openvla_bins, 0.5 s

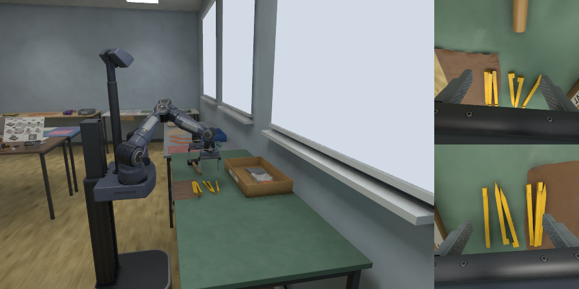R -46 151 1585, 0 97 25, -98 5 -20, 105. L -132 106 1823, 6 100 -7, 98 -5 19, 100. Base. Camera 688, 0 -97 -25

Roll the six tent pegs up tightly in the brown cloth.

122 138 147 128 121 126 175 127 125 131 125 128 128 232 128 128 128
